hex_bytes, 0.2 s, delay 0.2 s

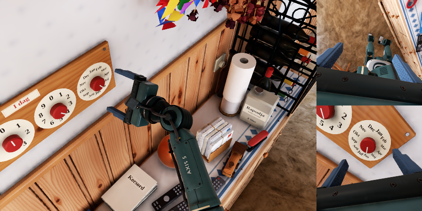R -117 561 509, -76 20 62, 25 -79 56, 99. L 13 623 -284, 0 100 0, -6 0 100, 110. Camera 2058, 0 77 63, 100 0 0

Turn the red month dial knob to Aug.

81F7DF9016F78566C27A1800800800800800800000
